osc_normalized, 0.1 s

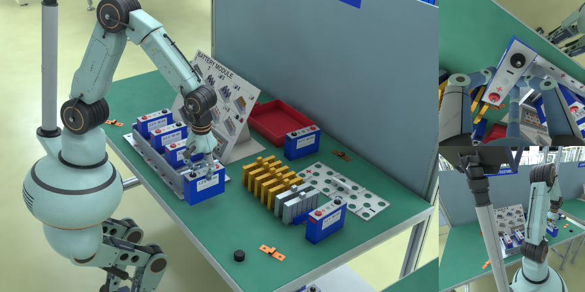R 199 -349 138, 0 0 -100, -2 100 0, 26, tips 0 -37 146, 8 11 141, -7 11 141. Base. Camera -495 -1528 1153, 45 70 -56, 84 -54 0

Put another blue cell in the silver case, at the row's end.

[0.000, 0.000, 0.000, 0.000, 0.000, 0.000, 0.84, 0.000, 0.000, 0.000, 0.000, 0.000, 0.000, 0.000, 0.000, 0.000, 0.000, -0.018, 0.000]
